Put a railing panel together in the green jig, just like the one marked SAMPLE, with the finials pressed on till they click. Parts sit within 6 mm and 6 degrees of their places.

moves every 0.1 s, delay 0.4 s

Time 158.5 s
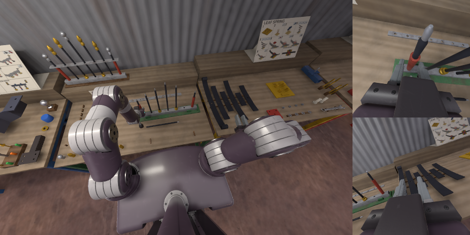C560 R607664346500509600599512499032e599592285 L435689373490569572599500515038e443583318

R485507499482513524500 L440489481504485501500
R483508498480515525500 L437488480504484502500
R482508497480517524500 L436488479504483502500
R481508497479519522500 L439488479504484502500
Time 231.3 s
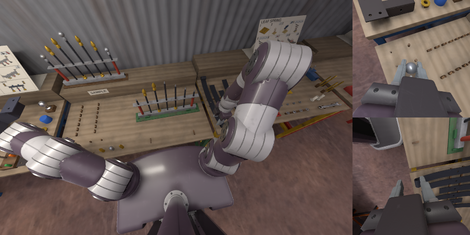C560 R567655334501600500482500598046e556537303 L322694305440577523536500593028e385585282

Re500500499 L552476535500514500500e526475519
L553476535500515500500
L552477534501515500500
L553476535501516500500
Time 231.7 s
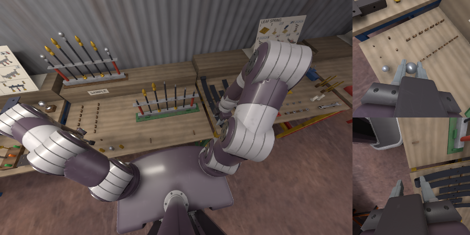C560 R567655334501600500482500598046e556537303 L346683321446577534553499585028e395573290

L553476534500516500500
L553476534500516499500
L553476535500517499500
L553476535500517500500
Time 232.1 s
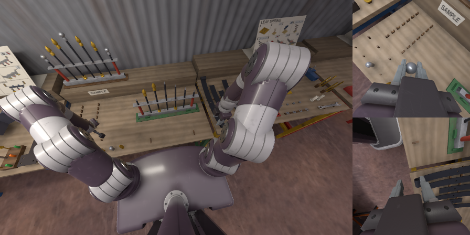C560 R567656334501600500482500598046e556538302 L367674336454577544569500573028e407563297

L553476534501516500500
L554476534501516500500
L554476534500516500500
L553476533500515500500
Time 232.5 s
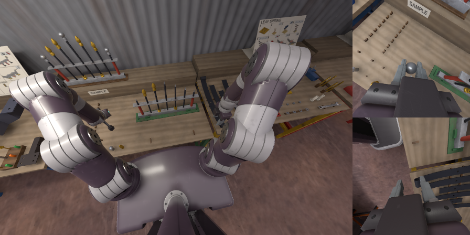C560 R567656334501600500482500598046e556538302 L389665350465577553583500555028e421554301

L552477532500515499500
L547483530501513499500
L540491525501511500500
L526503516501507500500
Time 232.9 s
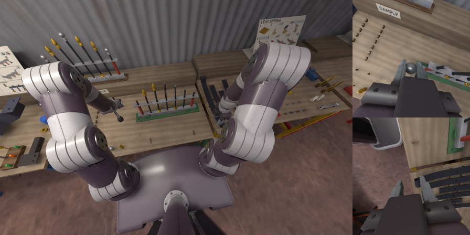C560 R567656334501600500482500598046e556538302 L411655364477577559593501535028e435548302

L513512508501504500500
L505509503
L501503500
hold
